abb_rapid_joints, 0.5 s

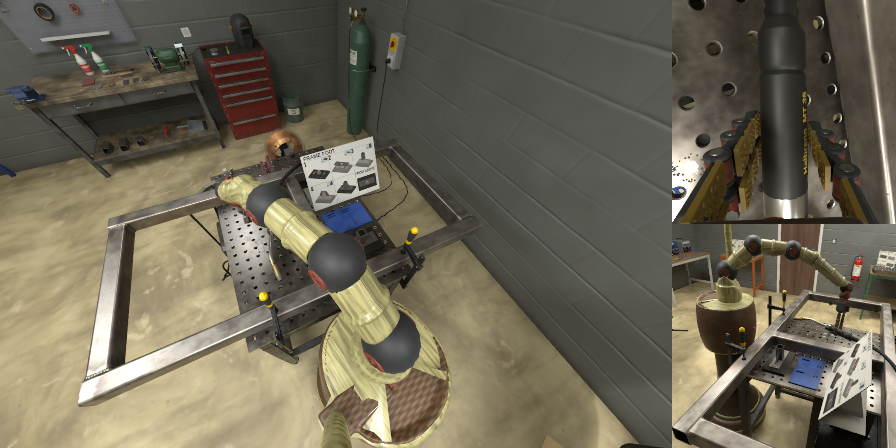R joints -10 48 36 42 -25 66 46, 759 23 97, -8 -41 -91, -37 -83 41, 43. Torso joints 415. Base. Camera 46 149 977, 47 -34 -81, -58 -81 1
MoveAbsJ [-10.4,47.5,35.9,41.9,-25.4,66.1,46.1], vmax, fine, tool0;
g_MoveTo 43.1;
Set_torso [414.8];
Set_base [0.0,0.0,0.0];

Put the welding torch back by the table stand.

MoveAbsJ [-13.3,53.0,34.9,39.0,-26.9,66.1,50.4], vmax, fine, tool0;
g_MoveTo 25.7;
